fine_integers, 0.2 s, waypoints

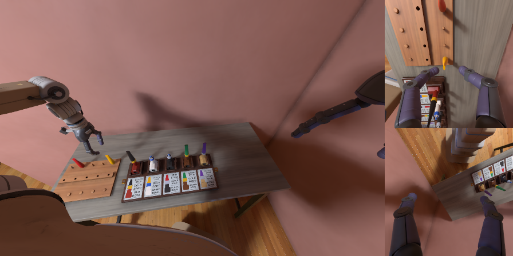R 345 -192 448, 0 0 -100, 0 100 0, 126, tips 0 -74 146, 0 74 147. L 285 582 143, 0 -1 -100, 88 47 0, 39, tips 0 28 146, 0 -27 146. Base. Head 20 45. Camera 91 31 650, 66 24 -71, 34 -94 0
34467,-19243,44796,-2,31410,53,12610,0,-7440,14611,0,7366,14673,28456,58164,14303,16134,26933,-93,3936,0,2846,14619,0,-2750,14634,0,0,0,3498,7863

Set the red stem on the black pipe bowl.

34443,-19231,44802,-5,31412,57,12610,0,-7436,14613,0,7360,14675,25695,62685,13205,16170,26955,11,3945,0,2888,14609,0,-2747,14632,8,-3,-2,3493,7862
